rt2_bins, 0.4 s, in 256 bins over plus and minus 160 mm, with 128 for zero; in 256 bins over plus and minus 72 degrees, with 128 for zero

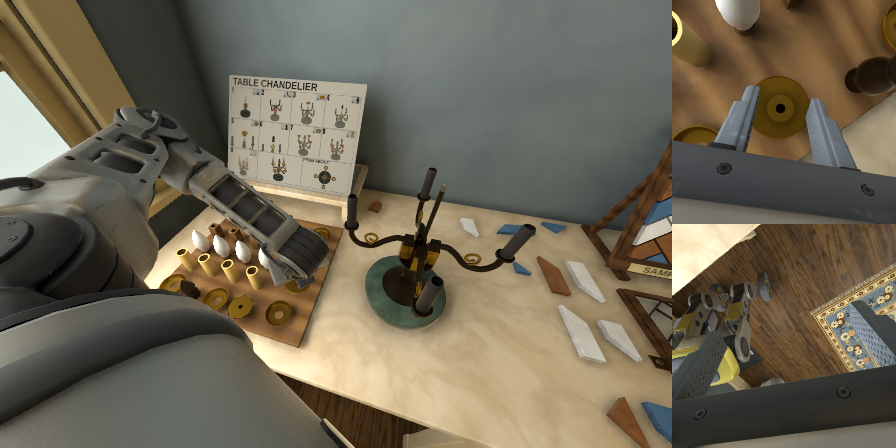R 250 -390 441, 0 0 -100, 0 -100 0, 110. L 298 311 61, 21 44 -87, 90 -43 0, 43. Base. Head 36 44. Camera 106 49 511, 58 43 -69, 59 -80 0

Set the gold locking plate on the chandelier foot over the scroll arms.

0 128 128 128 128 128 128 0 128 128 109 129 128 128 156 128 128 128 128 128
